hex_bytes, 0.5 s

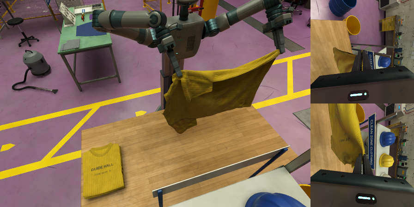R 91 505 621, 37 74 -56, 6 -62 -78, 5. L 640 504 780, 20 71 -68, 20 -71 -68, 4. Base. Camera 1248, -3 75 66, 100 4 0

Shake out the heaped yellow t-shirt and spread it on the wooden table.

7928247EB800800800F2C8658007F98038147F4FFF800800800
